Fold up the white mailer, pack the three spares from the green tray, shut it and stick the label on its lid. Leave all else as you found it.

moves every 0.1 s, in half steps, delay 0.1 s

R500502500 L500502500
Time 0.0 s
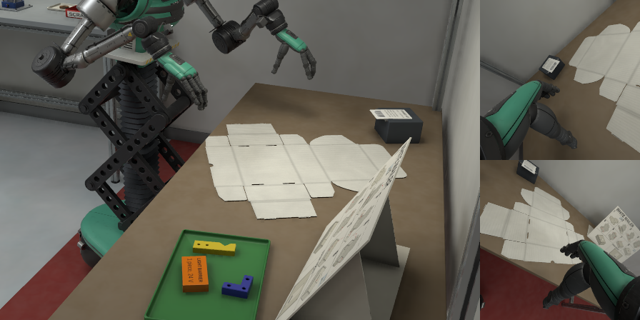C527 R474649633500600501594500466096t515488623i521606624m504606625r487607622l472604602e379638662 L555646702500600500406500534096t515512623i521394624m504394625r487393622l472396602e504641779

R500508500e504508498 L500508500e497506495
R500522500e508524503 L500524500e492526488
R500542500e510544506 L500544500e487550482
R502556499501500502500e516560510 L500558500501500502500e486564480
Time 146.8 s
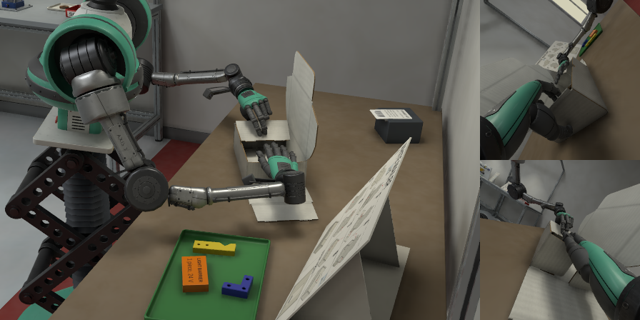C527 R533688590485580558503442582028t549606574i527643597m505653602r482645598l460624584e462662531 L528674645540581458490550586061t515491624i523414625m506416625r490460566l478461560e431659711

Rl500497503 Li501504501
R504506500500500500500l500496504
R500514500499500503500l500497503
R496522502501500506500l500500499 Li501504500
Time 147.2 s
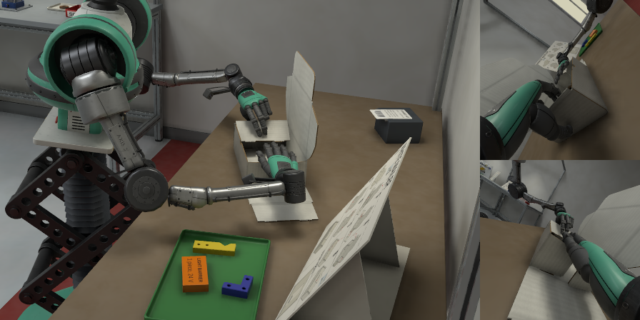C527 R533687590486581557502443582028t550605575i527643597m505653602r482645598l460621588e462662531 L528674645540581458490550586060t515491624i524415626m506416625r490460565l478461560e431659711

hold
R496518502t501499501l500502498
hold
Lr500501502
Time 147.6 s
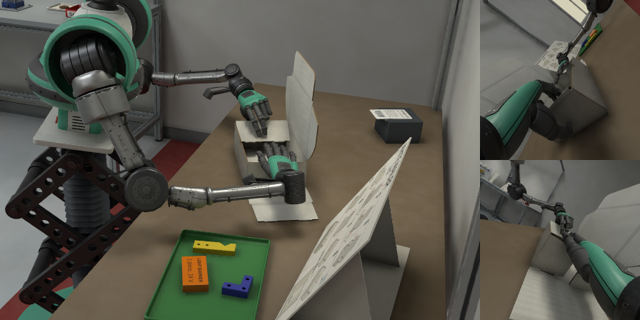C527 R533687590484580557503442582028t549605575i527643597m505653602r482645598l460623585e462662531 L528674645540581458490550586060t515491624i524416626m506416625r490460565l478461560e431659711

Li500502499
hold
Li499502499
R498516501t502499501l500499502 Li499502500
R498512501
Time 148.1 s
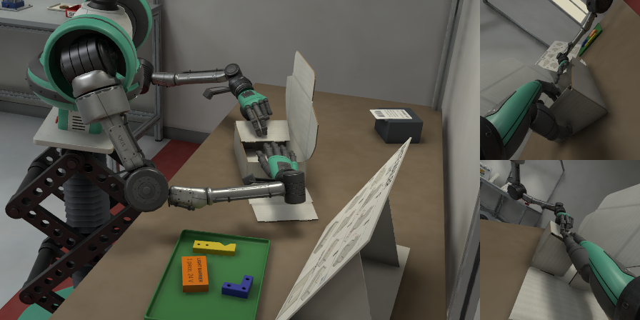C527 R533687590484580557503442582028t549605575i527643597m505653602r482645598l460624584e462662531 L528674645540581458490550586060t515491624i524416625m506416625r490460566l478461560e431659711

R498510501l500499501
R498508501l500497503
R498506501t501499500
Rl499499500
R500506500
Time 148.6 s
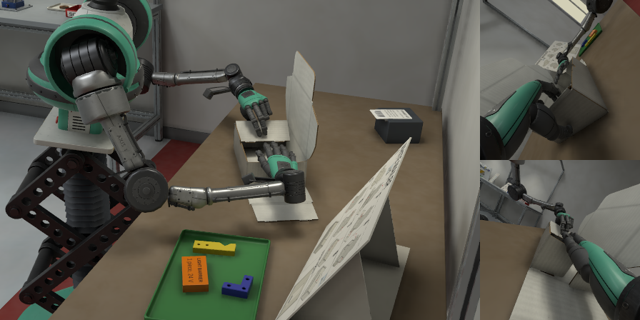C527 R532687590484580557503442582028t550605575i527643597m505653602r482645598l460621587e462662531 L528674645540581458490550586060t515491624i524416625m506416625r490460565l478461560e431659711

Rt501500500l500501498
Rl500501499 Li500502501r500500502
hold
Rl500501499
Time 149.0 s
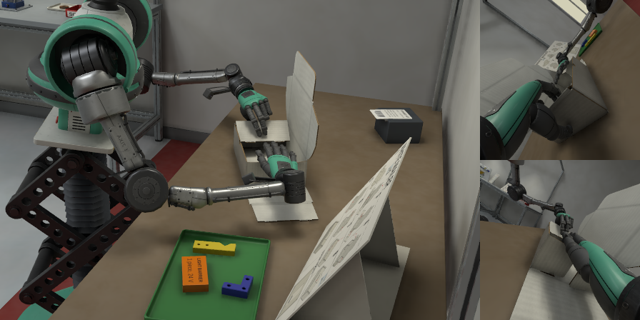C527 R532687590483580557504442582028t550605574i527643597m505653602r482645598l460622585e462662531 L528674645540581458490549586060t515491624i524416625m506416625r490460566l478461560e431659711

R501506502l501501500
R501504502l501500500
hold
Rl500499501 Li500503499
Rl500499501
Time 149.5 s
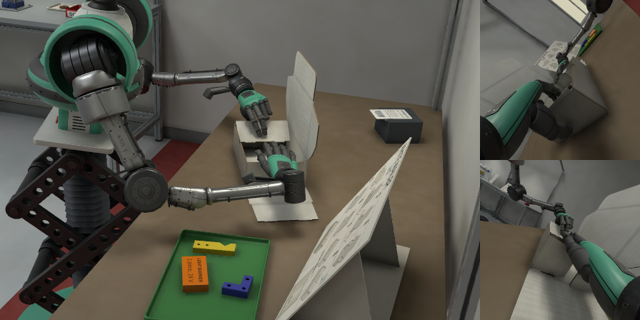C527 R532687590483580557503442582028t550605574i527643597m505653602r482645598l460622585e462662531 L528674645540581458490550586060t515491624i524416626m506416625r490460566l478461560e431659711

Lr501501502
Rl500500501
R501508502 Li499502500
R501514502
R500518500l500498502
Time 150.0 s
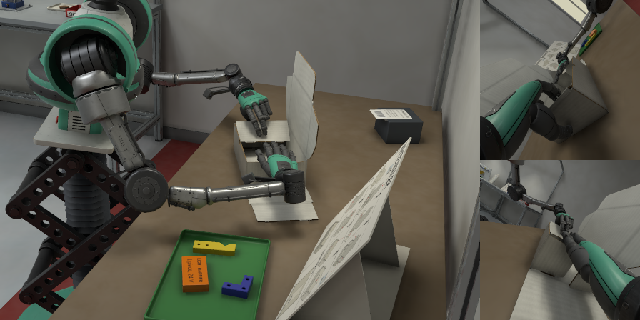C527 R532687590483580557503442582028t550605574i527643597m505653602r482645598l460623585e462662531 L528674645540581458490549586060t515491624i524416625m506416625r491460566l478461560e431658711

R500522500l500497503 Lr499500501
R500522500l500498502
R500524500l500501499 L502512499
Rt502499501l499501498
R498524501
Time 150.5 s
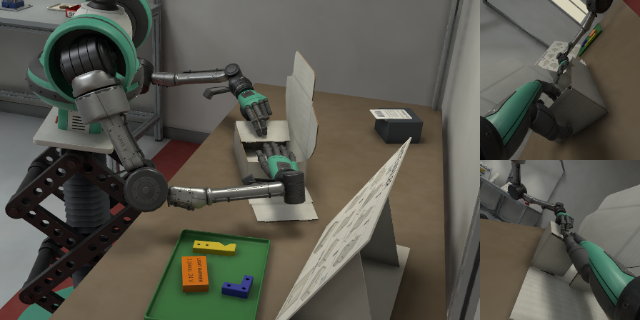C527 R533688590485580558502442581027t549606573i527643597m505653602r482645598l461622586e462662531 L528674645540581458490549586060t515491624i523416625m506416625r490460566l478461560e431658711

R498526501l499500499 Li501502501r500501501
Rt502498502l499500500
Rl499500500
Rt502497503l499500500
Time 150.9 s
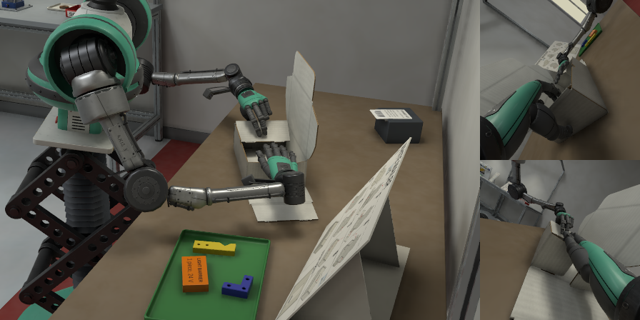C527 R533688590485580558503442581027t549607572i527643597m505653602r482645598l460624584e462662531 L528674645540581458490550586060t515491624i524416626m506416625r490460566l478461560e431659711

Rl499499501 Li500501500
Rt502497504
Lr501500501
Rt503497504l500499502 L502514499t500503500i500498499m500497500
R499526503t502498504 L501518497i500497499
L502522495i500497499
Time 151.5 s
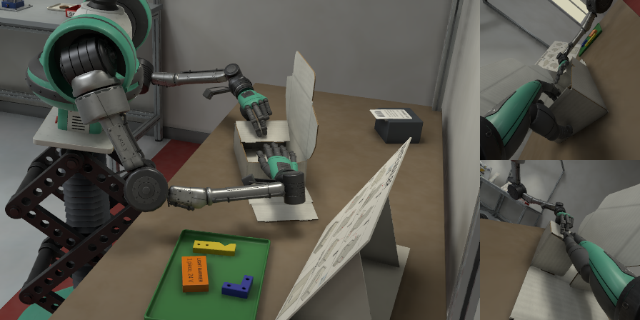C527 R533688590484580558503442582027t548606573i527643597m505653602r482645598l460624583e462662531 L528674645540581458490550586061t515491624i524416626m506416625r490460566l478461560e431659711

Rl500498503 L501528493i500498500r500501501
Rt500498503l500498502 L501532493
Rt501497503l500498503 L501536493
Rt502497503 L501538493
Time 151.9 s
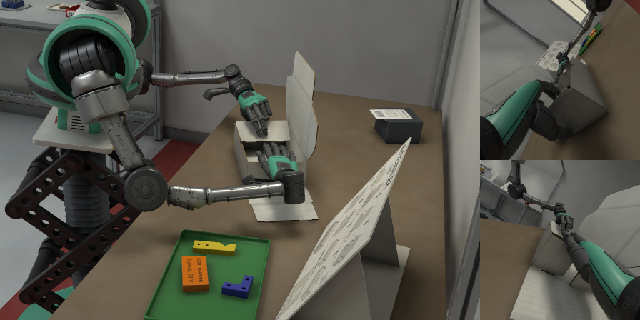C527 R533688590485580558502442582027t550606574i527643597m505653602r482645598l460624584e462662531 L528674645541581458490550586066t515494624i524412625m506413625r490459564l478461560e431659711

Rt501498503 Lr500502503
Rl499499500 L499540494r500502504
L499540494
Rt502498502l499499500 L499540494i500501500r500502505
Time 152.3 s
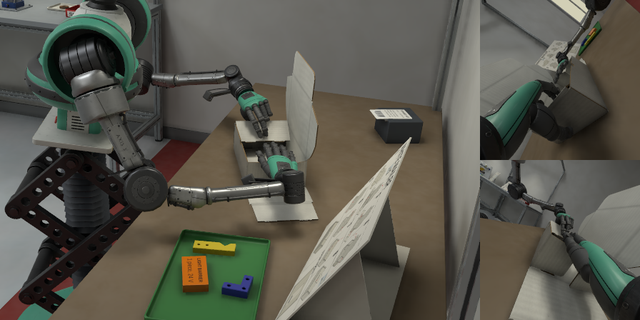C527 R533687590485580557502442582028t549606575i527643597m505653602r482645598l460622586e462662531 L528675644542581459491549587066t515494624i524412625m506413625r490458562l478461560e431659710

Rl499500499 Li500502501r500502506
Rl499500498 Lr500503507
Rl499500498
Rl499501497 Li500502500r501503508
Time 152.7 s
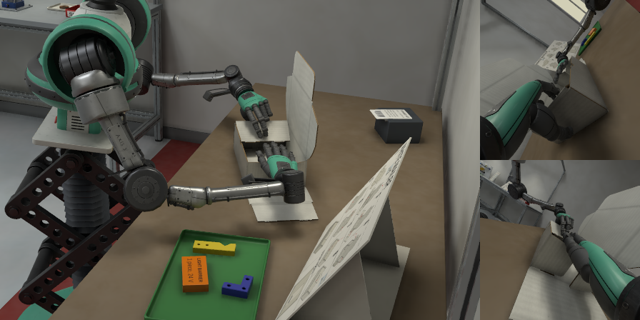C527 R533687590485581557502442582028t548606575i527643597m505653602r482645598l460621587e462662531 L528675644542581459491549587066t515494624i524412626m506413625r489458562l478461560e431659710

Rt503499501l499501497 Lr501503508
Rl499501496 Lt500494500i500498500m500506500r501502506
Rl499502495 L499540494501502506500t500489500m500511500r501501505
Rt503497502l500501495 L499540494504502507500t500488500i500498500m500512500r500501504
Rt504496503 L499540494506500508500t500499500i500501500m500501500
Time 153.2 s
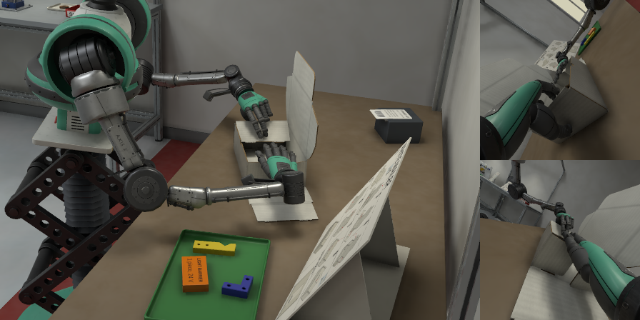C527 R533688590485580557503442582027t550607573i527643597m505653602r482645598l459623583e462662531 L528675644542581460491548587059t515488625i524411626m506418625r490458562l478461560e432659711

L499540494506500508500t500496500i500503500m500500499r500502503l501500499
Rt503497504 L498540492505502506500t500494499i500506500m500502499r501502503l501499498
R498526501l500500501 L496540493505502506500r501502503
Rt502498504 L496540493505502506500l500500498
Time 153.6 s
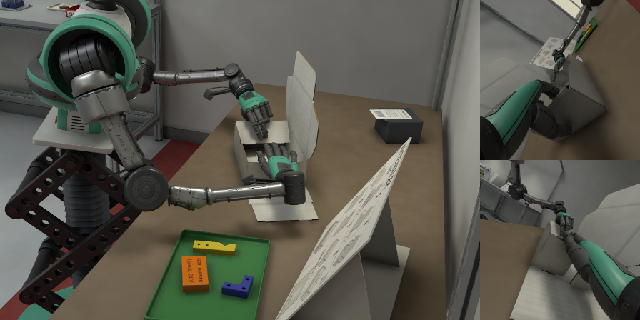C527 R533688590484580557503442582027t550606573i527643597m505653602r482645598l460624580e463662531 L528675644541584464490543590054t515486624i524414626m506420625r489457560l479461558e433658712

Rt501498504l500500502 L496540493t500493500i500503500m500504500l500500499
Rt501497504l499499503 Lr500502504
Rt503496504 L496542493499500507500i500503500
hold
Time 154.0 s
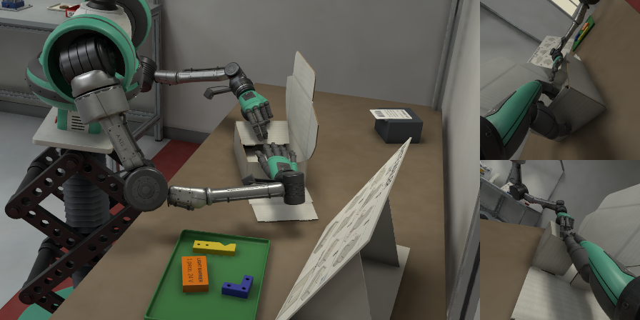C527 R532688590484580558503442582027t550606574i527643597m505653602r482645598l460625582e462662531 L529676644541585467490540591051t515486624i524417626m506422625r489457559l478461557e434657712

Rt503497504l500499502 Lt500493499
R499528503t502497504l500499502
hold
Rt502497504l500498503
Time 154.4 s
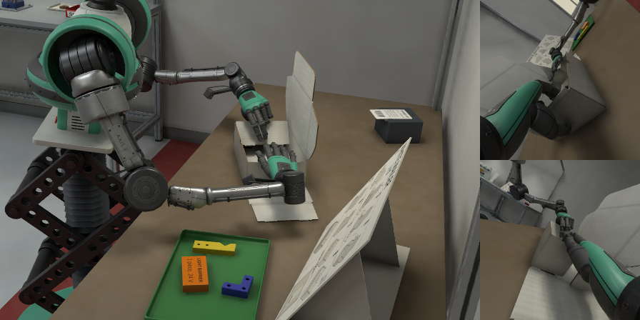C527 R533688590484580557503442582028t550606574i527643597m505653602r482645598l460624583e462662531 L529676644540586468490539591050t515485624i524418626m506423625r489457558l478460557e434657712

Rl500497504
hold
Rt503497503l500498502
Rt503497503
Rl500499501 L496542493501502506500r501502504
Rt505496503 L495542494505502506500l501500499
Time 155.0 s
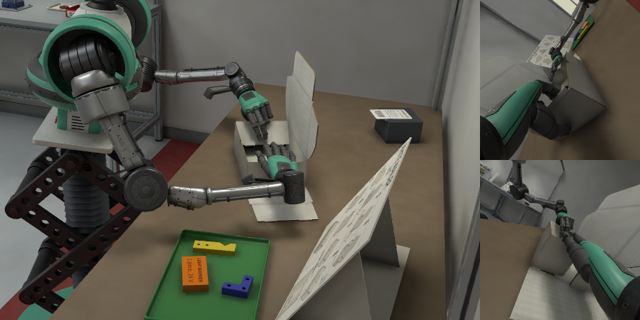C527 R533688590485580557503442582028t551605575i527643597m505653602r482645598l460622586e462662531 L529676644540586468490539591050t515485624i524418626m506423625r489457558l478460557e434657712

L496542495510502506500
L495542494511502508500t500492500i500502500m500504500
Rt504497502 L495542494512500507500r501502504
L495542494512500507500t500492499i500503499
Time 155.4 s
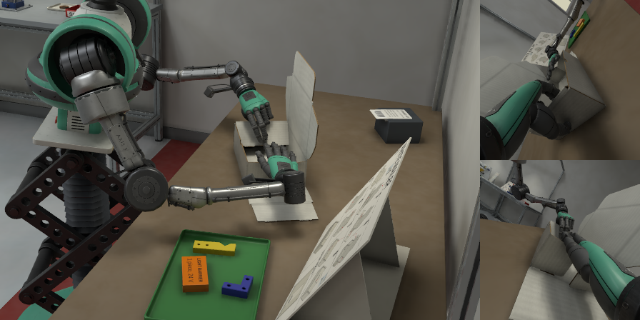C527 R533688590484580557503442582029t551605575i527643597m505653602r482645598l460623586e462662531 L529676644540588474490532594047t515483624i524419626m506424625r489457557l479461556e436656714

R498528501t503498502 L495540494511502508500t500492499i500503499m500503499
L495540494510502506500t500492499m500503500r501502504l500499499
Rt503498502 L495542494t500491499i500502500m500504500
Rt502498502 L493542495503500505500t500490498i500503500r501501504l500499499
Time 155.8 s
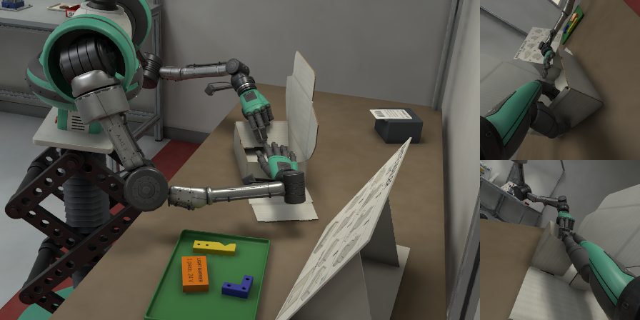C527 R533688590484580557503442582028t551605574i527643597m505653602r482645598l460623586e462662531 L529677645538591482489523597041t516481624i524423625m506427625r489457556l478460556e439655714

Rt501498502l500499501 Lt500488498i499504500m500504499r501501503l501499498
Lt500486498i499504500m500504499r501500503
Rl499500500 Lr501500502l501499498
Rt501499502 Lt500489499i501500500m500502500r500500501l500499498
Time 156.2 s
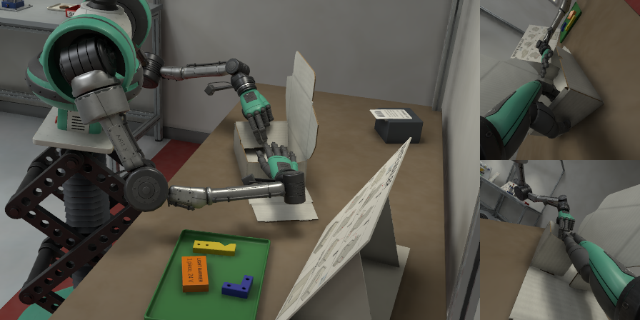C527 R533688590485580557503442582028t549606574i527643597m505653602r482645598l461622586e462662531 L529677645538591485489521597037t516481624i523427625m507430624r489457555l478459554e439655714

Lt500492499i501498500m499500500
Rt502498503 Lt500493499i500497500m500499500r500501503
Lt501494499i500497500r501501504l501501501
Lt501497500i500499500r501500502
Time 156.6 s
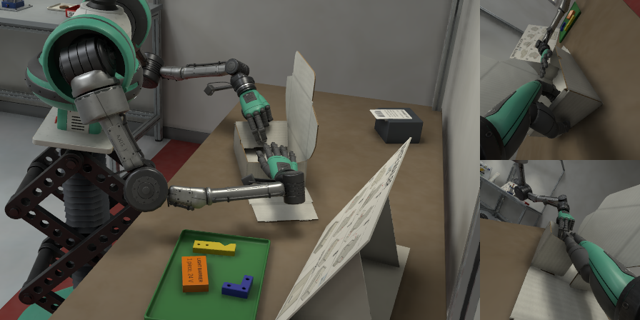C527 R533688590485580557503442582027t548606574i527643597m505653602r482645598l460623585e462662531 L528678644538591485489520597038t514481624i524426625m506431624r489457554l478458552e439655714

Rl500498502 L496538495498500505500t500499500i500502500m500501500r500500501l500499500
L496538495501502506500t500501500i500501500m499500500l500499499
L496538495503502505500t500501500i500499500m500499500r500500501
L496536497504500505500t500501500m500498500
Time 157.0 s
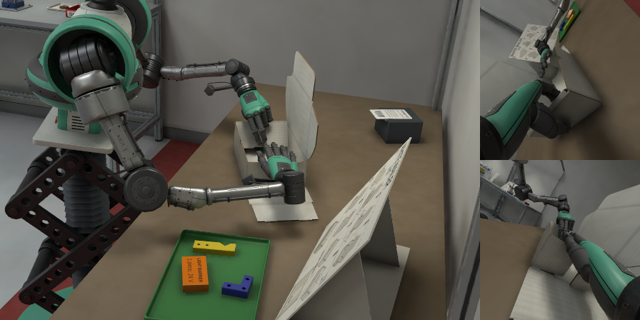C527 R533688590485580557503442582027t549606574i527643597m505653602r482645598l460622585e462662531 L528678644537592486489519598041t514484625i523426625m506430624r488457553l477458552e440655714

L496534497504500505500t500502500i500497500m500497500r501500501
Lt501502500i500499500m500497500r501499503
Lm500497500
Lr501499504
